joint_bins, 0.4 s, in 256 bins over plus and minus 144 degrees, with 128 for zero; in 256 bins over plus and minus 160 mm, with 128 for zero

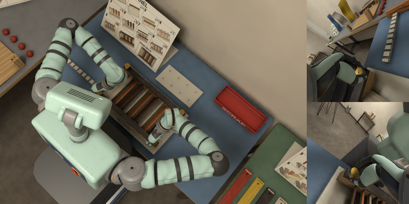R joints 89 65 -101 128 -83 79 54, 259 -177 907, 0 0 -100, -98 19 0, 16, tips 12 25 103, 20 57 105, 5 51 104. L joints 83 53 -90 128 145 -113 -85, 258 185 906, -1 0 -100, 84 -54 -1, 17, tips 18 -25 104, 22 -53 105, 5 -55 104. Torso joints 257. Base. Camera 5 -306 2305, 27 18 -95, 67 -74 5

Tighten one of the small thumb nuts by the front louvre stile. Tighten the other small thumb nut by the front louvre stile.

128 128 128 128 128 128 128 2 129 128 127 127 127 127 128 128 128 128 128 128 128 128 128 128 7 128 128 128 128 128 128 128 128 128 128 128 128 128
